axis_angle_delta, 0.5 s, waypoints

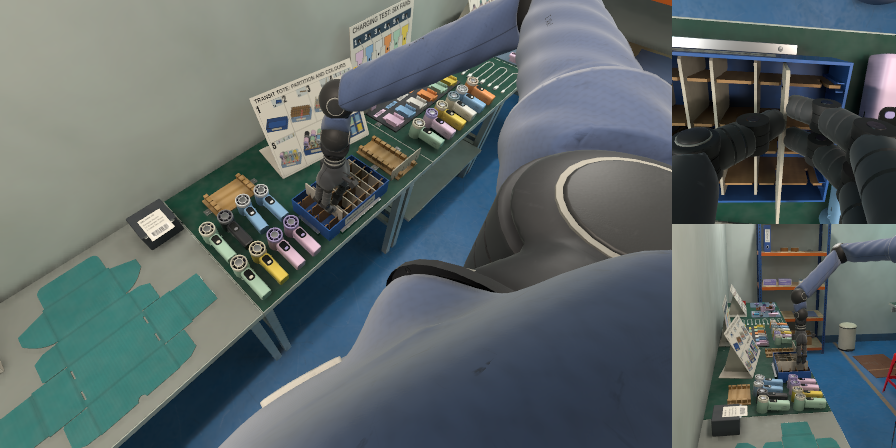R 597 -446 902, -1 6 -100, -10 99 6, 0, tips 0 -10 175, 15 9 177, -15 9 177. Base. Camera 110 -55 1719, 43 -35 -83, -64 -77 0

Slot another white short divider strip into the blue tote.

position: 0.0 0.0 -2.2; rotation: -0.09 -0.99 0.09 0.2; thumb: 0.0 2.0 -1.1; index: 0.0 -1.6 -0.8; middle: 0.0 -1.6 -0.8
base: 0.0 0.0 0.0
